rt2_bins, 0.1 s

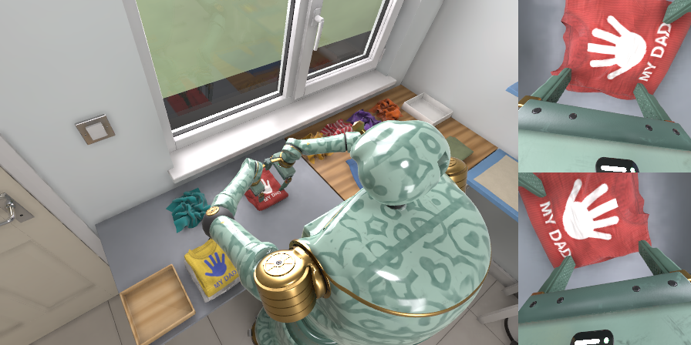R 526 -112 49, 16 21 -96, 99 -2 16, 106. L 523 3 48, 18 -19 -97, -98 -5 -17, 104. Base. Camera -38 389 1049, 50 -36 -79, -54 -84 5

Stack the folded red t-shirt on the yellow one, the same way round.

0 127 128 133 129 129 126 30 126 128 134 128 128 128 30 128 128 128
